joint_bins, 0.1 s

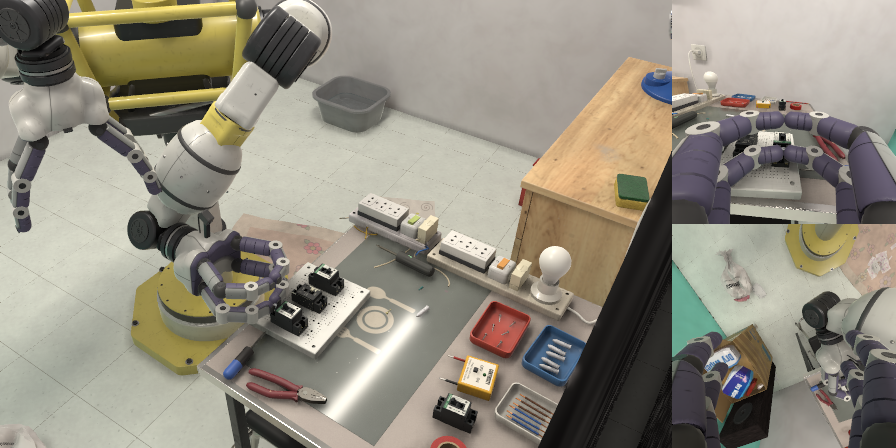R joints 122 26 -94 93 -62 98 140, 642 -130 262, 0 0 -100, -30 95 0, 202, tips 29 -117 235, 29 116 235, -29 116 235, -29 -116 235. L joints 114 -8 -138 100 -122 113 64, 795 195 85, 71 70 -2, 70 -71 9, 0, tips 29 12 210, 29 -13 210, -29 -13 210, -29 13 210. Torso joints 412. Camera 1656 153 956, -76 14 -63, 18 98 -1

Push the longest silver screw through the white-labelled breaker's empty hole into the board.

128 128 128 128 128 128 128 255 128 128 128 128 128 128 128 128 128 128 128 128 128 128 128 128 128 128 128 6 128 128 128 128 127 128 128 128 128 128 129 128 128
